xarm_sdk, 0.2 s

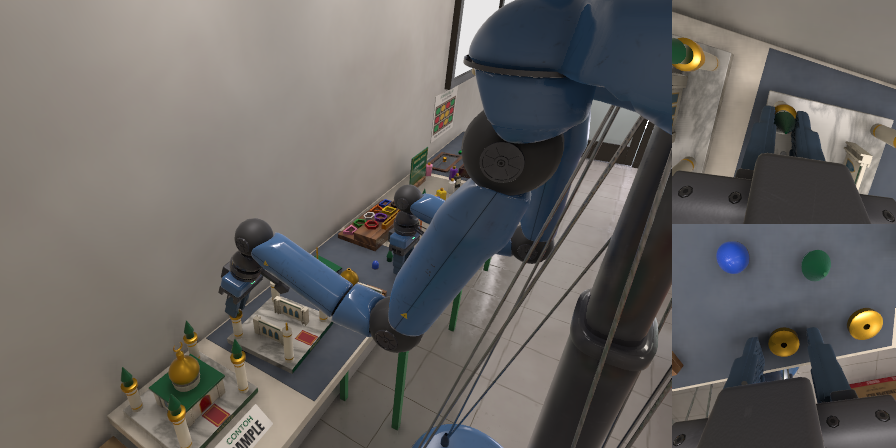R 376 -211 25, -1 0 -100, -6 -100 0, 43. L 586 248 109, 35 4 -94, 12 -99 0, 19. Base. Camera -11 735 754, 48 -72 -50, -84 -55 -1
right.set_servo_cartesian([376.3, -211.2, 24.7, 179.9, 0.6, -3.3])
right.set_gripper_position(387)
left.set_servo_cartesian([586.5, 247.9, 109.4, -179.9, -20.6, 6.8])
left.set_gripper_position(171)
base.move(0.0, 0.0, 0.0)

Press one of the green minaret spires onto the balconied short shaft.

right.set_servo_cartesian([377.7, -210.8, 14.5, 179.8, 0.6, -3.3])
left.set_servo_cartesian([588.4, 249.2, 98.2, -179.9, -20.0, 6.8])
left.set_gripper_position(0)
base.move(0.2, 0.1, 0.0)
